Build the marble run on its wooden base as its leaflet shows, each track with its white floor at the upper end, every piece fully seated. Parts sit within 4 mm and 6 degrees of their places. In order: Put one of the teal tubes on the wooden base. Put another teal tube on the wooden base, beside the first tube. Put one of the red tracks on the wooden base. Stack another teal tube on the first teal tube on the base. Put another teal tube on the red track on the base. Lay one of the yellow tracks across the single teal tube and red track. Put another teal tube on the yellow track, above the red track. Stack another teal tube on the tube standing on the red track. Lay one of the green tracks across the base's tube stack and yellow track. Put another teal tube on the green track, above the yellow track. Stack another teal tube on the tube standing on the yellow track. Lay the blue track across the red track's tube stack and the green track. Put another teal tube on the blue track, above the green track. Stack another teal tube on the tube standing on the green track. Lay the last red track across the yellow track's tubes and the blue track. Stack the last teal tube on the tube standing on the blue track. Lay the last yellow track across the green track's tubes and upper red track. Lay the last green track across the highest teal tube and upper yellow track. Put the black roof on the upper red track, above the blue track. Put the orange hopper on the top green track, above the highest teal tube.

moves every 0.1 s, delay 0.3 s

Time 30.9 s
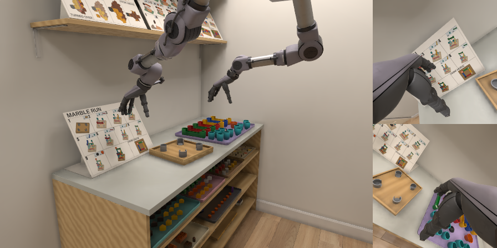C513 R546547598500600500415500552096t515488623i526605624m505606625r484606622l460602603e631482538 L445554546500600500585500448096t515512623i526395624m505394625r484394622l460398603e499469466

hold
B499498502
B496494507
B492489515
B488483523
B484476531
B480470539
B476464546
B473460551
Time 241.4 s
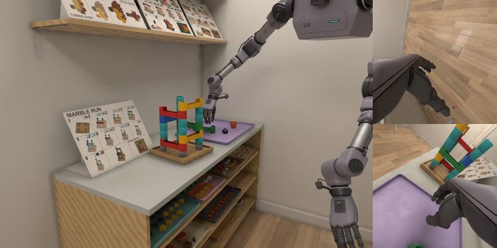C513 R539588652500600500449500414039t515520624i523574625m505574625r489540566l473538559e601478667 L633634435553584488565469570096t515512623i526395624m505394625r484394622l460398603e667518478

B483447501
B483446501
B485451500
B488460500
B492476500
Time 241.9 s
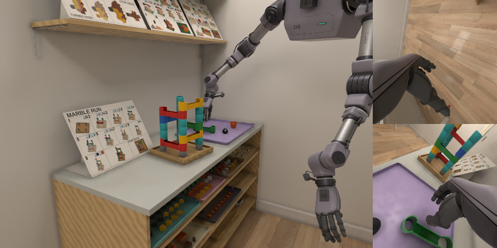C513 R535588672500600501449501414039t515520624i523574625m505574625r489540566l473538559e597478683 L629634455553584488565469570096t515512623i526395624m505394625r484394622l460398603e664518494

hold
hold
hold
hold
hold
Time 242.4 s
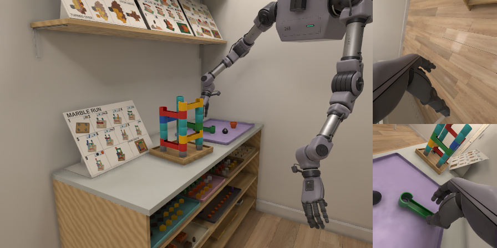C513 R531588686500600500449500414039t515520624i523574625m505574625r489540566l473538559e593478701 L626634469553584488565469570096t515512623i526395624m505394625r484394622l460398603e660518511

hold
hold
R501507499
R502513499499501500500
R502512498
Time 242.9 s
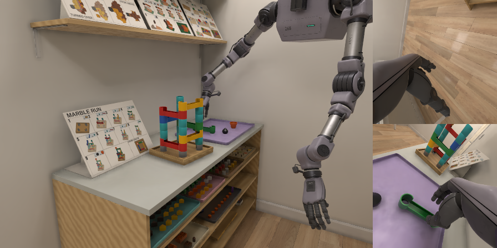C513 R531588685500600500449501414039t515520624i523574625m505574625r489540566l473538559e593478700 L626634468553584488565469570096t515512623i526395624m505394625r484394622l460398603e660518511

R501505499
hold
hold
hold
hold
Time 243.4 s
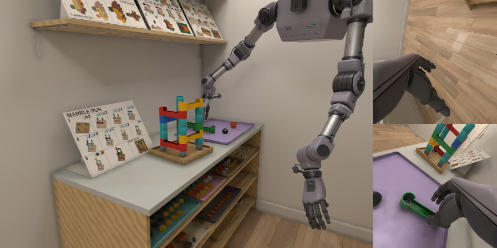C513 R532592685500600500448500414039t515520624i523574625m505574625r489540566l473538559e594482698 L626634469553584488565469570096t515512623i526395624m505394625r484394622l460398603e660518511

hold
hold
hold
R500500499
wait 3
R498517496501500501500
R497532493
R498537490
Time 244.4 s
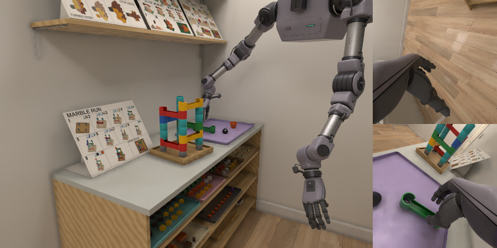C513 R532592685500600500448500414039t515520624i523574625m505574625r489540566l473538559e594482698 L626634469553584488565469570096t515512623i526395624m505394625r484394622l460398603e660518511

R499530495t500501500i500498500m500498500
R499520500t500505500i500495500m500495500
R500511501m500495500
R500505500t500504500i500495500m500495500
Rt500504500i500495500m500495500
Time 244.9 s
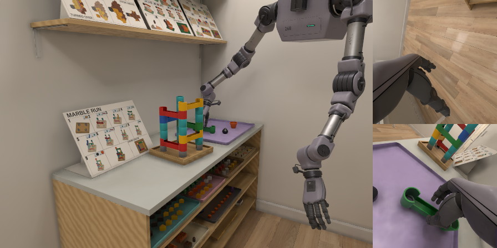C513 R531604682499600500448500415039t515520624i523573625m505574625r489540566l473538559e591495686 L626634468553584488565469570096t515512623i526395624m505394625r484394622l460398603e660518511

Ri500495500m500495500
R500500500t500504500i500495500m500494500
Rt500499500i500499500m500494500
Rt501507499i500497499m500497499
R500499500t501515496i500494498m500495497r500500497l500500497
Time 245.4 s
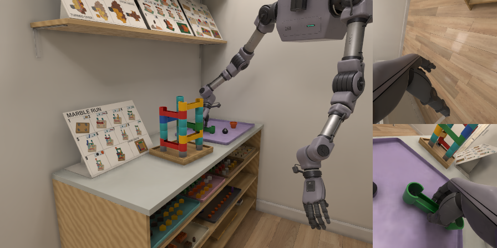C513 R531607682499600500448500414026t515525624i522566625m505566626r489540566l473538559e588498682 L626634469553584488565469570096t515512623i526395624m505394625r484394622l460398603e660518511

R500494500t502522494i499491497m500493496
R500487501m500492496r500500497
R500476502t502520494i499489497m500490496r500500497l500500498
R500468500l500500498
R498459495r500500497l500500498
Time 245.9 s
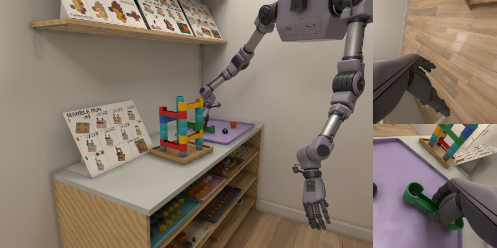C513 R531606682499600500448500415022t515527624i522564625m505564625r489540564l473538557e589497683 L626634468553584488565469570096t515512623i526395624m505394625r484394622l460398603e660518511

R496458488
R493466473499501500500r500501497l500501498
R489479460499502500500
R487487451499502500500
R486488450499502500500r500501498l500501498
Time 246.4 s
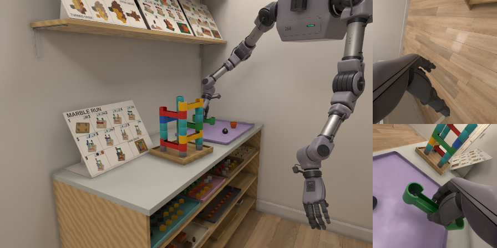C513 R530590681499600501448501415022t515527624i522564625m505564625r489540560l473538554e594481699 L626634469553584488565469570096t515512623i526395624m505394625r484394622l460398603e660518511

R485488452500503500500
R485488452
R486489451500502501500r500501499l500501499
R486489453500502501500
R488491461
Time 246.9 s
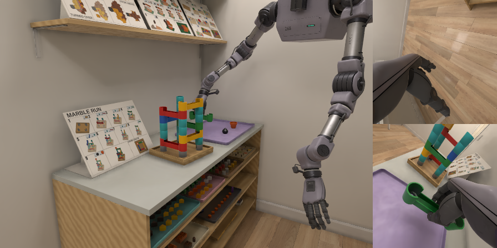C513 R524581658500600500445500416022t515527624i522564625m505564625r488542556l472540552e597484698 L626634469553584488565469570096t515512623i526395624m505394625r484394622l460398603e660518511

R491494473500502500500
R495496485
hold
hold
hold
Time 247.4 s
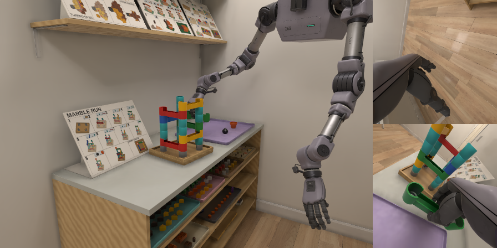C513 R518576637500600501442500418022t515527624i522564625m505564625r488543555l472540551e600497687 L626634469553584488565469570096t515512623i526395624m505394625r484394622l460398603e660518511

hold
R500496500e500495500 L500495500e500495500
R500488500e500487500 L500488500e500488500
R500479500e500479502 L500479500e503482501
R500473500e500474504 L500473500e508480503
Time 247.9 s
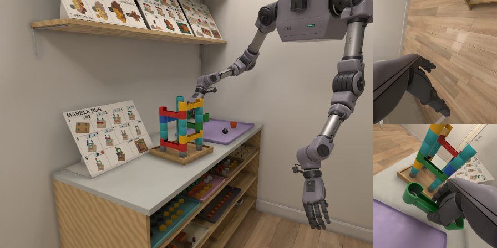C513 R517576636500600500442500419022t515527624i522564625m505564625r488543555l472540551e600498686 L626634469553584488565469570096t515512623i526395624m505394625r484394622l460398603e660518511

R500473500e500474504 L501472500e508479503
R500476500e500476502 L501476501e503479501
R500477500e500477501 L500477500e500478500
R500478500e500478500 L499479500e498477499
R500480500e501479499 L500481500e496477498
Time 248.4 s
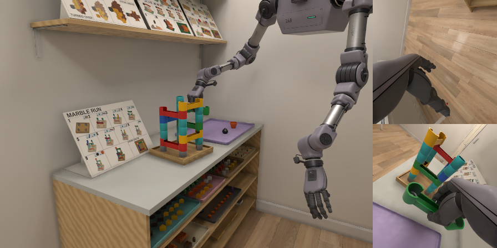C513 R517564636500600500442500419022t515527624i522564625m505564625r488543555l472540551e599488687 L626622469553584488565469570096t515512623i526395624m505394625r484394622l460398603e663510512

R500486500e501483495 L500485500e488476496
R500493500
hold
hold
hold
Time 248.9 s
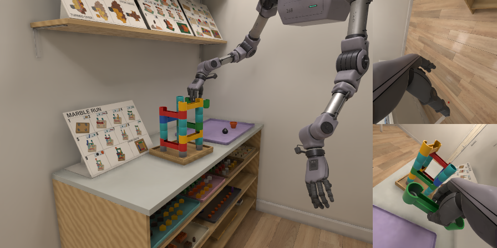C513 R517555636500600500442500419022t515527624i522564625m505564625r488543555l472540551e600478686 L626613469553584488565469570096t515512623i526395624m505394625r484394622l460398603e661498511

hold
R498495494
R496491488
R493484478500501501500
R491478471
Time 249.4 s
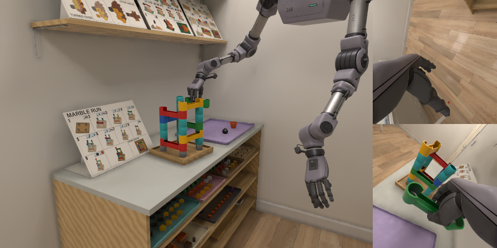C513 R517555635500600500442500419022t515527624i522564625m505564625r488543555l472540551e600477685 L626613469553584488565469570096t515512623i526395624m505394625r484394622l460398603e660497511

R489471462500502500500
R487468458
R485465453499502500500
R485466453500502500500
R485469453500502500500
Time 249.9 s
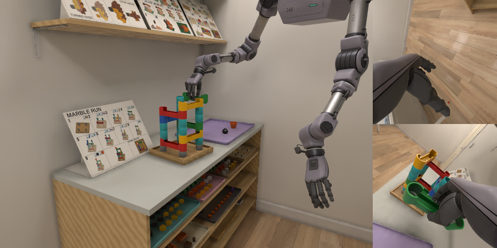C513 R513545622500600500440500420022t515527624i522564625m505564625r488543555l472540551e599482679 L626613469553584488565469570096t515512623i526395624m505394625r484394622l460398603e660497511

R486473451500502500500
R487481457500502500500
R489488463
R493494477
R496497487
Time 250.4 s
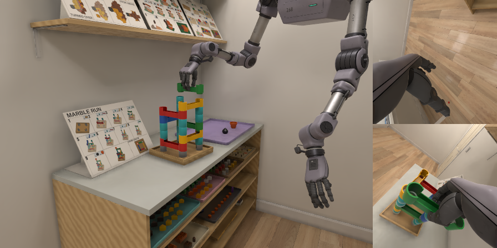C513 R506529598500600500437500422022t515527624i522564625m505564625r488543555l472540551e592493656 L626613469553584488565469570096t515512623i526395624m505394625r484394622l460398603e660497511

R499499495
hold
R500500500
R499500501500501500500
hold
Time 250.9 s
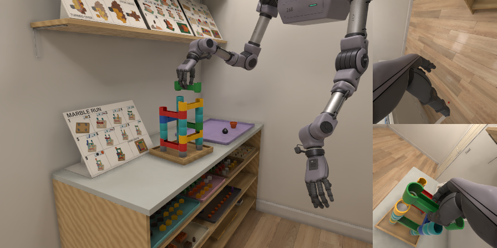C513 R503527589500600500437500423022t515527624i522564625m505564625r488543555l472540551e589496640 L626613469553584488565469570096t515512623i526395624m505394625r484394622l460398603e660497511

hold
hold
R505510503499499500500
R509519506499498500500
R508520506
R503514503
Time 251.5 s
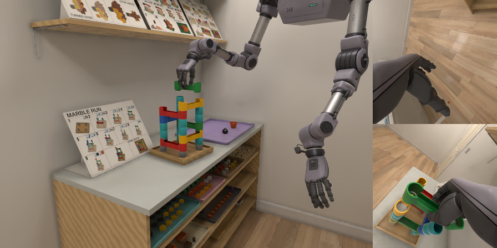C513 R503527589500600500436500423022t515527624i522564625m505564625r488543555l472540551e589496640 L626613469553584488565469570096t515512623i526395624m505394625r484394622l460398603e660497511

R500510500
R500509500
R500507500
R500505500
R500503500
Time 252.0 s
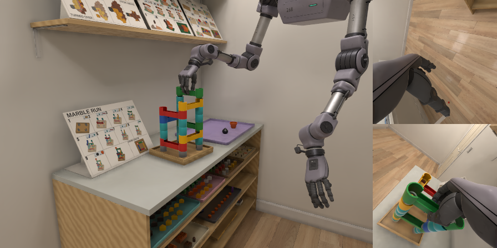C513 R505535591500600499437499422022t515527624i522564625m505564625r488543555l472540551e593496643 L626613469553584488565469570096t515512623i526395624m505394625r484394622l460398603e660497511

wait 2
R500501500t502515496i499492498m500493498
R500502500t501505499i500497499m500498499
Rt500499500i500501500m500501500
hold
Ri500501500m500501500
Rt500499500i500501500m500501500
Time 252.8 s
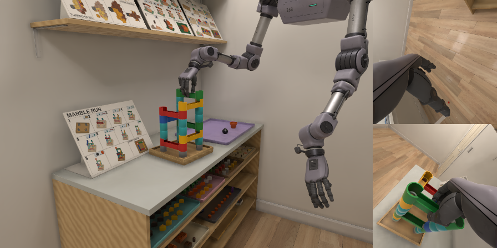C513 R505537591500600499437499422023t515526624i522564625m505564625r488543555l472540551e593497642 L626613469553584488565469570096t515512623i526395624m505394625r484394622l460398603e660497511

Rt500497500i500503500m500503500
Rt500493500i501508500m500508500r500499503l500499502
Rr500499505l501498505
Rt500497500r500499506l501498506
R500499500r500499506l500498506
R500493500t500501500r500499505
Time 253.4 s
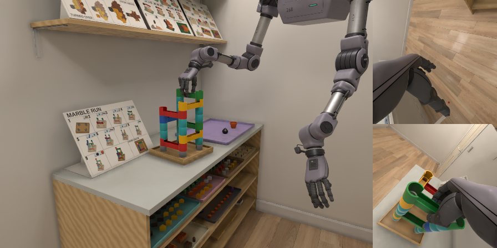C513 R506538591500600499437499422035t515521624i523571626m505571626r488542557l472540552e594497642 L626613469553584488565469570096t515512623i526395624m505394625r484394622l460398603e660497511

R500486501t500499500i500501500m500501500r500499504
R502477504500502500500t500496500i500504500m500505500l500500501
R506473509500506500500t500495500i500505500m500506500
R514482519500511500500
R520497527500515500500t500503500i500497500m500497500
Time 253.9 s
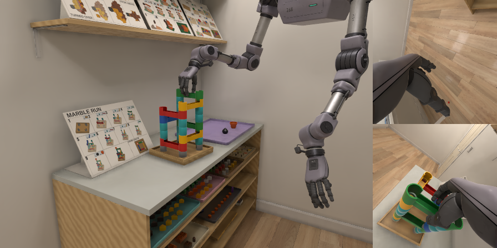C513 R506535591500600499437499422040t515519624i523574626m505574626r489540565l473537559e593497643 L626613469553584488565469570096t515512623i526395624m505394625r484394622l460398603e660497511

R523510532500518499500t500505500i500497500m500497500
R523517531500518499500t500508499i500496499m500496499r500500499
R523522531501518499500t500503499i500499499m500499499
R523526532501518500500t500497500i500503500m500502500r500500501
R523528531500518500500t500493501i500505501m500504501r500500501
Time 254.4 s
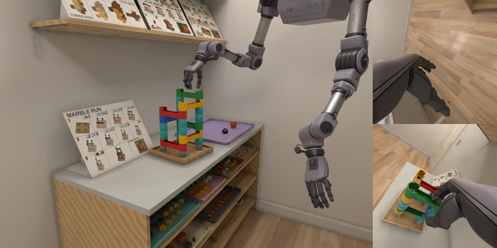C513 R513529601499600499423499436043t515518624i523576626m505576626r489540566l473538559e602496654 L626613469553584488565469570096t515512623i526395624m505394625r484394622l460398603e660497511

R523529532500519500500
R523528531500518500500t500496500i500502500m500502500
R523529532501518500500
R524529532501518500500t500499500
R523528531500518500500
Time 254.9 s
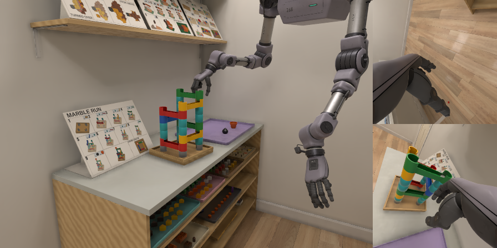C513 R524542617500600499407500464048t515516624i523579626m505579626r489540566l473538559e619493664 L626613469553584488565469570096t515512623i526395624m505394625r484394622l460398603e660497511

R523528530500518500500
R523528531500519500500
R523528531500519500500
R523528532500518500500
R522528531501518500500
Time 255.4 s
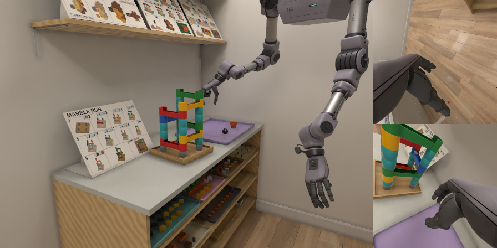C513 R536556633500600499400500496050t515514624i523579625m505579625r489540566l473538559e632488669 L626613469553584488565469570096t515512623i526395624m505394625r484394622l460398603e660497511

R523528531501518500500
R522528530500518500500
R523528531500518500500
R522527531500518500500
R523528531500519500500
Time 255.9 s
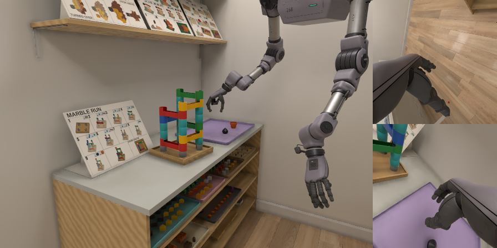C513 R549572651500600500405500531050t515514624i523579625m505579625r489540566l473538559e640485670 L626613468553584488565469570096t515512623i526395624m505394625r484394622l460398603e660497511

R523528532500519500500
R522527530500518500500
R518522526500515500500
R515518520501512500500
R510512514501508500500
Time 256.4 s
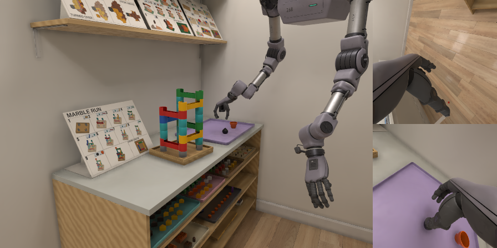C513 R560585666500600499418500558050t515514624i523579625m505579625r489540566l473538559e640485670 L626613469553584488565469570096t515512623i526395624m505394625r484394622l460398603e660497511

R506507508500505500500
R502503504
hold
hold
hold
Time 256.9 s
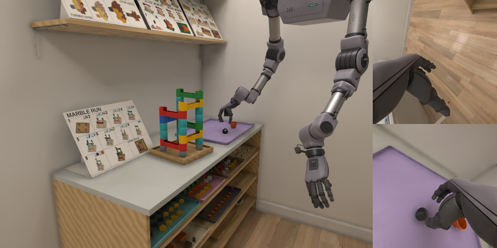C513 R567594675500600500431500572050t515514624i523579625m505579625r489540566l473538559e639487669 L626613469553584488565469570096t515512623i526395624m505394625r484394622l460398603e660497511

R499509498
R498519496501501499500
R498526496
R499527498
R501524501
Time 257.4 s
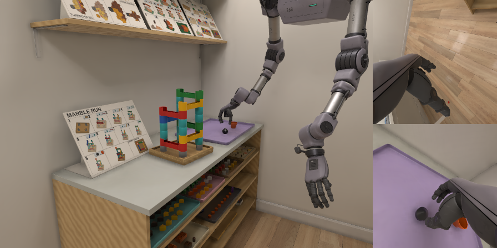C513 R566597675500600500431500573050t515514624i523579625m505579625r489540566l473538559e637489666 L626613469553584488565469570096t515512623i526395624m505394625r484394622l460398603e660497511

R501519500t500502500i500498500m500498500
R500512500t500505500i500495500m500495500
R500507500m500495500
R500503500t500505500i500495500m500495500
Rt500504500i500495500m500495500
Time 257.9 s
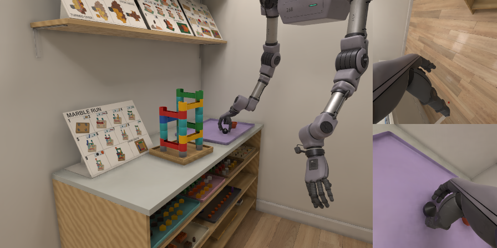C513 R566608674500600501432500573049t515515624i523578625m505578625r489540566l473538559e629493660 L626613469553584488565469570096t515512623i526395624m505394625r484394622l460398603e660497511

Rt500504500i500495500m500495500
Rt500504500i500495500m500495500
Rt500499500i500501500m500495500
Rt501505499i500498499m500498499
R500499500t501513497i500494498m500496498r500500498l500500499
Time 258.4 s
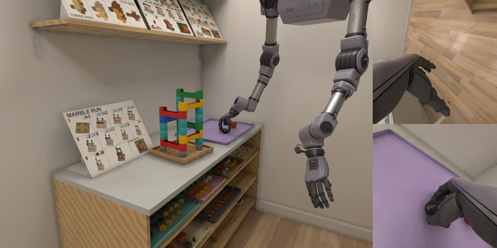C513 R566609674500600500432500573036t515520625i523572626m505570626r489540566l473538559e627494659 L626613469553584488565469570096t515512623i526395624m505394625r484394622l460398603e660497511

R500494500t501517496i499492498m500495497r500500497l500500497
R500486501t501515497m500494498
R500474501r500500497
R499465500r500500497l500500498
R495456496500499500500t502515497i499492499m500493498l500500498
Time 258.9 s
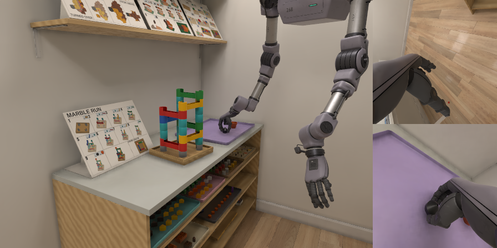C513 R566607674501600500432500573033t515522624i523571625m505569625r489540564l473538557e628494659 L626613468553584488565469570096t515512623i526395624m505394625r484394622l460398603e660497511

R489452490500498500500t502517496i499491498m500492497r500500497l500500498
R480456481500496500500t502519496i499490498m500491497l500501498
R472462472500495501500t502520495i499489498r500501497l500501498
R467466467500494501500l500501498
R467468467500494500500r500501498l500501498
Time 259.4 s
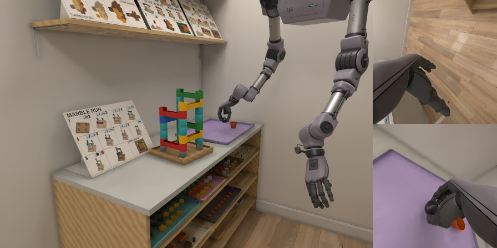C513 R562585671501600500430500571033t515522624i523571625m505569625r489540559l473538554e640485670 L626613469553584488565469570096t515512623i526395624m505394625r484394622l460398603e660497511

R466467467500494500500
R466468468500494500500
R467468468500494500500r500501499l500501499
R467467467500494500500
R467467467500494500500
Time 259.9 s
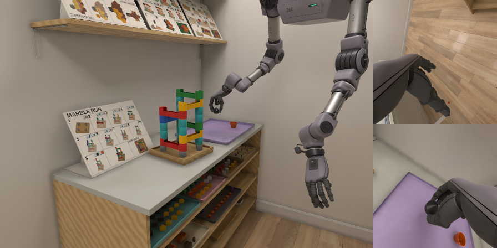C513 R547570656500600500423500564033t515522624i523571626m505569625r488541557l472539551e637488667 L626613469553584488565469570096t515512623i526395624m505394625r484394622l460398603e660497511

R467468467500494500500
R467468467500494500500
R467467467500494500500
R467468468500494500500
R466467467500494500500
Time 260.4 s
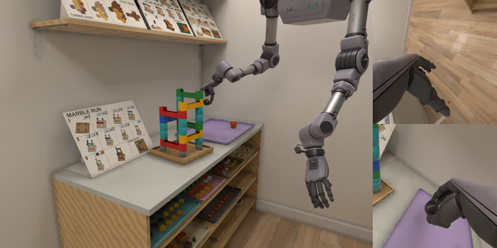C513 R531553639500600500417500556033t515522624i523571626m505569625r488542556l472540550e627494659 L626613469553584488565469570096t515512623i526395624m505394625r484394622l460398603e660497511

R467468467500494500500
R467467467500494500500
R467468468500494500500
R466467467500494500500
R466471466500494500500
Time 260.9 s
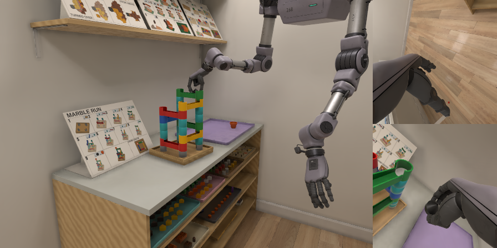C513 R514537622500600500411500546033t515522624i523571626m505569625r488542556l472540550e612499644 L626613469553584488565469570096t515512623i526395624m505394625r484394622l460398603e660497511

R464476464500494500500
R462486462500493500500
R461496461500492500500
R462510462500493501500
R465521465500494501500
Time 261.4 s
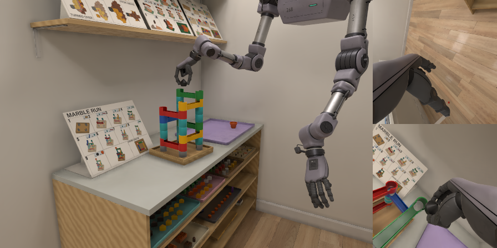C513 R496523605501600501407500537033t515522624i523571626m505569625r488542556l472540550e594498626 L626613469553584488565469570096t515512623i526395624m505394625r484394622l460398603e660497511

R467530466500494501500
R468532468499494501500
R474529473499495501500
R479524480499496501500
R487516487
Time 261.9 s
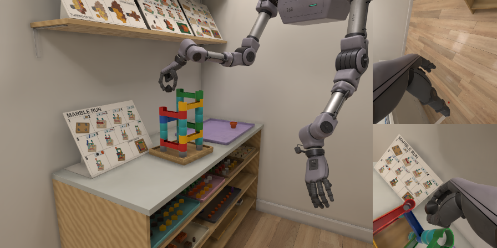C513 R476533585501600501403501524033t515522624i523571626m505569625r488542556l472540550e576488608 L626613469553584488565469570096t515512623i526395624m505394625r484394622l460398603e660497511

R493510493
R498505498500499501500
R499502500
R500501501500500500500
hold
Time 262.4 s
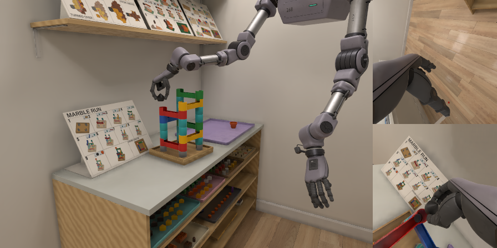C513 R470540579500600500402500521033t515522624i523571626m505569625r488542556l472540550e569483603 L626613469553584488565469570096t515512623i526395624m505394625r484394622l460398603e660497511

R500500500
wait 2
R506508498498500501500
R511515496496500502500
R511517497496500501500
R504513498
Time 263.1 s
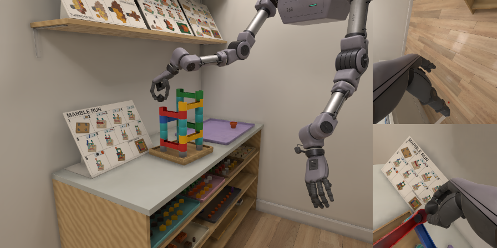C513 R469540579500600500402500520033t515522624i523571626m505569625r488542556l472540550e569483603 L626613469553584488565469570096t515512623i526395624m505394625r484394622l460398603e660497511

R499509499
R500508500
R501507500
R500506500
hold
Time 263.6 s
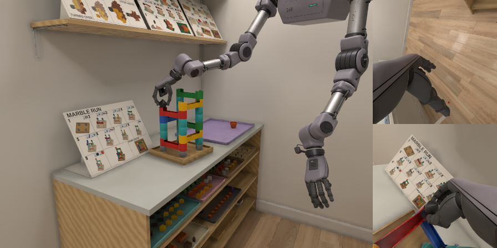C513 R472547577499600496402500520033t515522624i523571626m505569625r488542556l472540550e572485604 L626613469553584488565469570096t515512623i526395624m505394625r484394622l460398603e660497511

hold
hold
R500502500t501510498i500494499m500496499
Rt499500500i500499500m500499500
R500502500t500499500i500501500m500501500
hold
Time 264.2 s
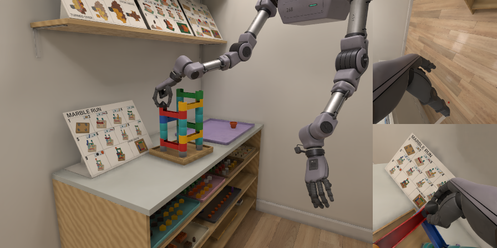C513 R472549577499600496402500520033t515522624i523571626m505569625r488542556l472540550e572485603 L626613469553584488565469570096t515512623i526395624m505394625r484394622l460398603e660497511

Rt501500500i500501500m500501500
Rt500499500i500501500m500501500
Rt500495500i501506500m500506500
Rt500492500i501508500m500509500r500498505l500499504
Rt500495500i501506500r500497506l501498506
Ri500502500r500498508l501498507
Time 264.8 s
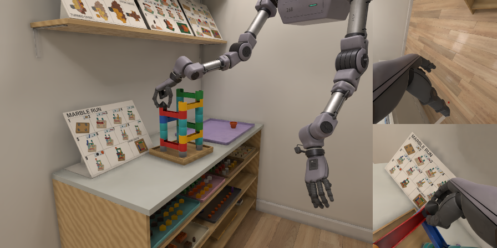C513 R472550577499600496402500520040t514519624i523574626m505572625r488542556l472540550e571485603 L626613469553584488565469570096t515512623i526395624m505394625r484394622l460398603e660497511

R500498500m500501500
R500493500r500500504l500500503
R501485501t501499500i500501500m500501500
R503475504500501500500t501496500i500505500m500505500l500500501
R507467509500503500500t500493500i501507500m500507500
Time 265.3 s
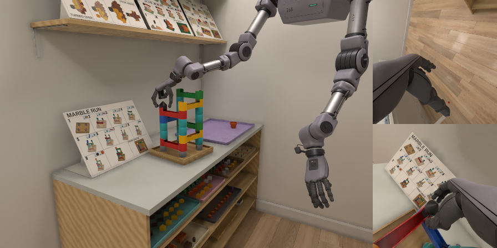C513 R472549577499600496402499520051t514514624i523580626m505579625r489540564l473538558e572485603 L626613469553584488565469570096t515512623i526395624m505394625r484394622l460398603e660497511

R518468521501506499500t500494500
R528473532502510499500
R535478540502512499500
R535480542502513499500
R536484543502513498500
